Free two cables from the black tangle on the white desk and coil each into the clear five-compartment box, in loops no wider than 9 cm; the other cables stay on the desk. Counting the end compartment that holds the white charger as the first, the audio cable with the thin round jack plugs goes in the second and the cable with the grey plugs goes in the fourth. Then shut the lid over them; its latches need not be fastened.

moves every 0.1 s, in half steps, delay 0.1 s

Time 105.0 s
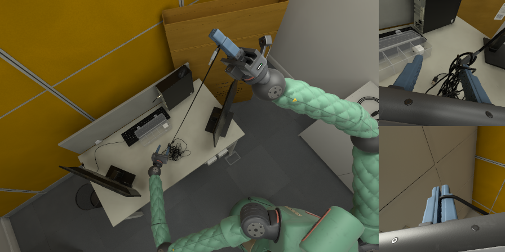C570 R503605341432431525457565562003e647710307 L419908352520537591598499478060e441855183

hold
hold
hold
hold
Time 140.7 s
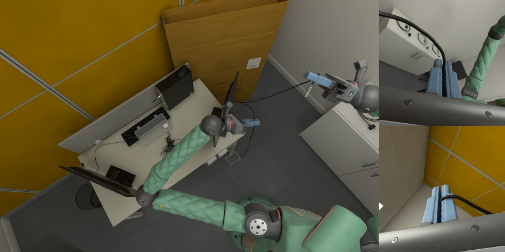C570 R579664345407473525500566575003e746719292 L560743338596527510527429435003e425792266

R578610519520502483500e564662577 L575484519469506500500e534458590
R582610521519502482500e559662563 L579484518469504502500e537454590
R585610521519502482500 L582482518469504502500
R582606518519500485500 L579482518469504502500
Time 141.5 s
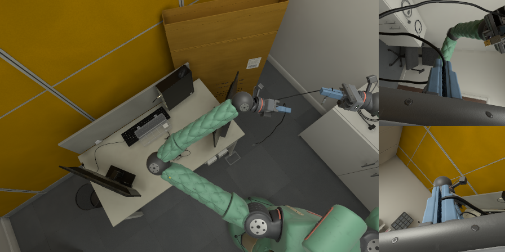C570 R612713356403490522516541590003e771780303 L592737349595530489527407475003e443774302

R562622515519498485500 L582482521467504507500e571490599
R542628512517500489500 L562486515476502504500e560502579
R518632507516500493500 L528492503
R496634501516500493500 L503494494497500500500
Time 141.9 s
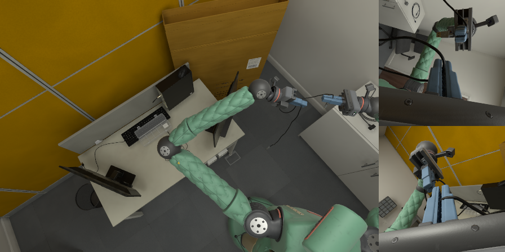C570 R624740360402496521519527594003e776804299 L606735353593531480531405493003e452773315

R483638497514500495500 L494494491500500500500
R482642496513500493500
R486640500514500495500e489604486 L501498499
R487642501514500495500e486604483
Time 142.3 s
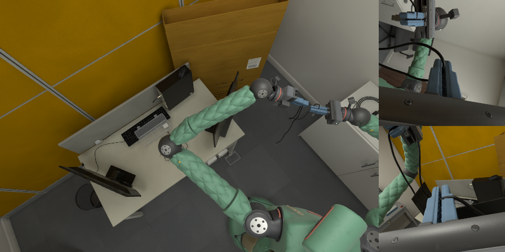C570 R620771360402498521520516597003e777824295 L605734353593531480530405493003e452773315

R487644501513500496500e483608480
R484644498513500496500 L504498496
R483636497514500495500
R480630497511500494500
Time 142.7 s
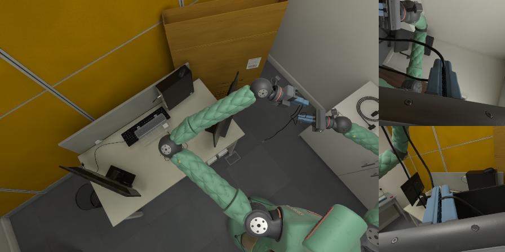C570 R618798361402499521520507598003e775840291 L606735353593531480530405493003e453772315

R480620497507500496500
R479608498503500497500
R479604498
R477598500500502497500
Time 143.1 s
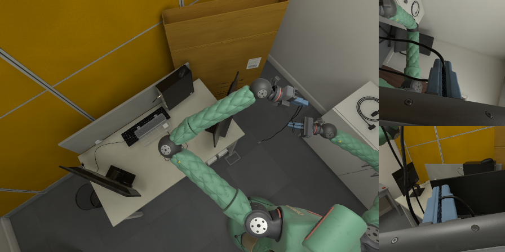C570 R612828361402501520520500598003e768862284 L605734353593531480530405493003e453772315

R477596500
R477594500500500497500
R479594498
R476596498500500497500e462560481
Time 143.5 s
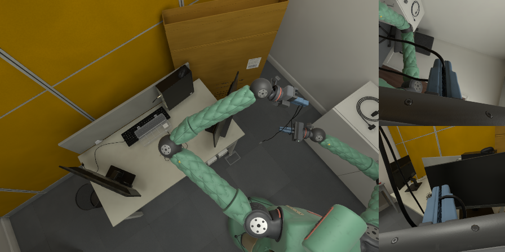C570 R607849361402502521521500598003e762875280 L606735353593531480531405493003e453772315

R477596500e462558481
R486580497
R499552496
R503532494
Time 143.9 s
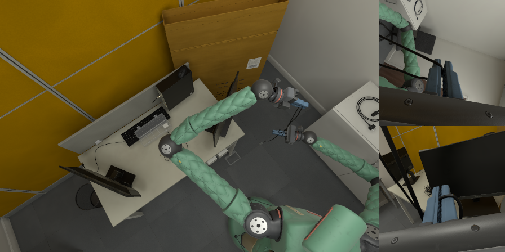C570 R603862362402507521521502598002e761876281 L607739353592533479533406495007e453773316

hold
hold
hold
hold
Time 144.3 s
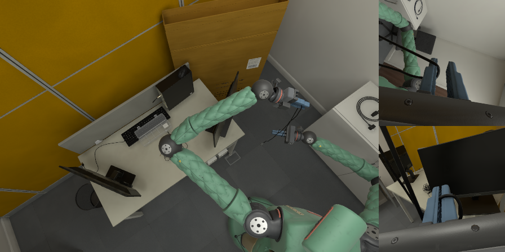C570 R603863362403507521521502598002e761875281 L607739352592533479533406495017e453773316

hold
hold
hold
hold
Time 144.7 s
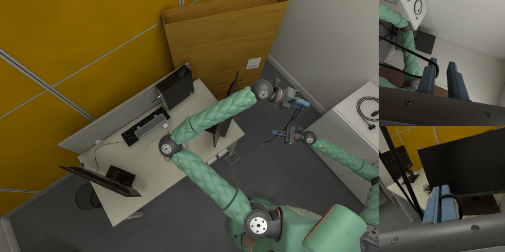C570 R603863362403507521521502598002e761876281 L607739353592533479532405495019e453773316

hold
hold
hold
hold
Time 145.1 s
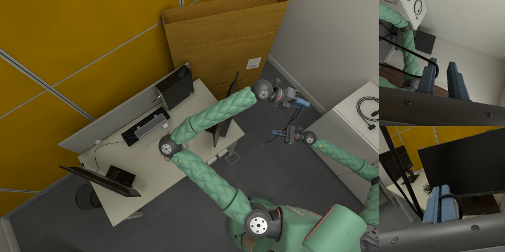C570 R603863362403507521521502598002e761876281 L607739353592532479532405495019e453773316

hold
hold
hold
hold
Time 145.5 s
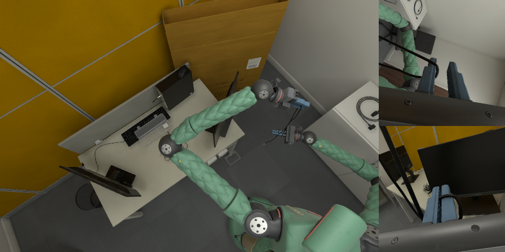C570 R603863362403507521521502598002e761876281 L607739353592532479532405495019e453773316

hold
hold
hold
hold
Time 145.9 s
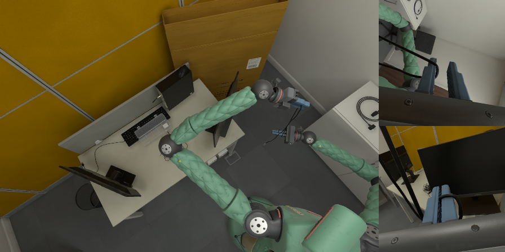C570 R603863362403507521521502598002e761876281 L607739353592532479532405495019e453773316

hold
hold
hold
hold
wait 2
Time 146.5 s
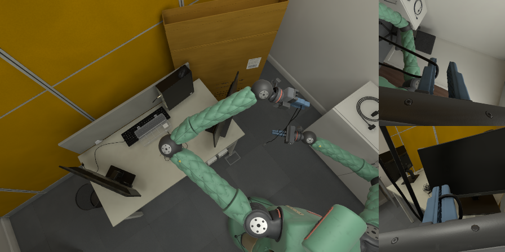C570 R603863362403507521521502598002e761876281 L607739353592532479532405495019e453773316

hold
hold
hold
hold
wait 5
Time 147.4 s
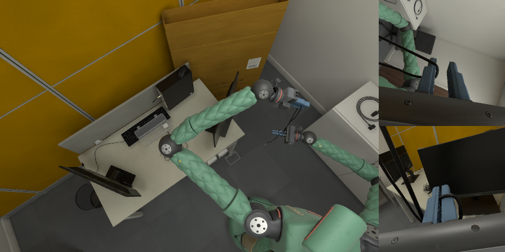C570 R603863362403507521521502598002e761876281 L607739353592532479532405495019e453773316

hold
hold
hold
hold
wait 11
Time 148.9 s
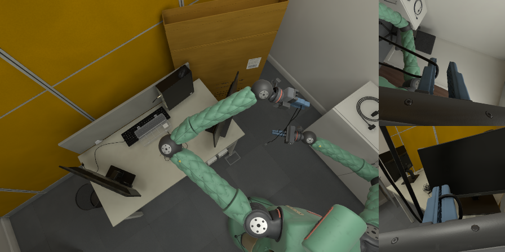C570 R603863362403507521521502598002e761876281 L607739353592532479532405495019e453773316

hold
hold
hold
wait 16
R503482494
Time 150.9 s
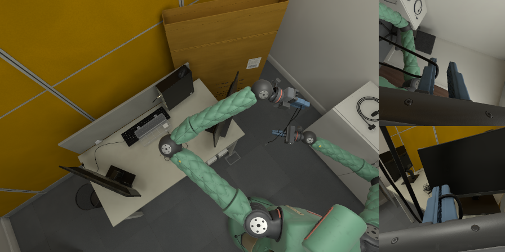C570 R603863362403507521521502598002e761876281 L607739353592532479532405495019e453773316

R503448494500500508500
R502456493462502515500
R502484493419504523500
R504498496396504525500
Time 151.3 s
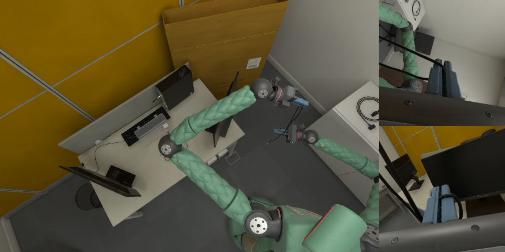C570 R603855361402505521522522595003e763870284 L606735353593532480531405494003e453772315

R504506496391504525500e508472514
R504506499391504525500
R504506499394504523500
R504508496394504523500
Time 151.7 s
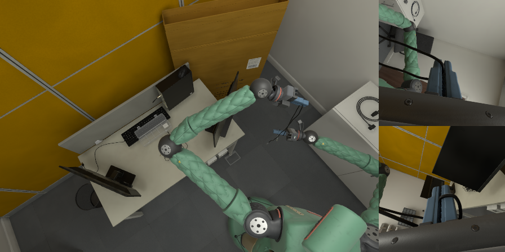C570 R603857361402504521513586549002e766863287 L606734353593531480530405493003e453772315

R504506496394504523500
R503508497392504521500
R503508497392504521500
R503508497395504521500
